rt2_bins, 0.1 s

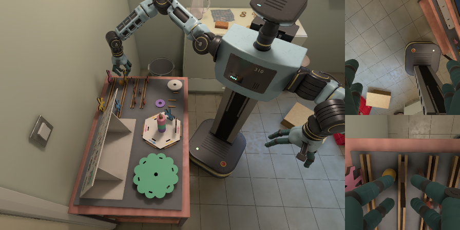R 258 -646 105, -1 0 -100, -54 84 0, 21, tips 18 -19 131, 19 18 131, -19 19 131, -19 -20 131. L 356 252 307, 0 0 -100, 0 -100 0, 112, tips 19 66 131, 19 -66 131, -19 -66 131, -19 66 131. Base. Camera 790 59 936, -45 -30 -84, -55 83 0

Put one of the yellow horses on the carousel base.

0 128 128 122 128 128 128 206 128 128 128 128 128 128 128 128 128 128 128 128 128 128 128 128 128 128 0 128 128 128 128 128 128 128 128 128 128 128 128 128 128 128
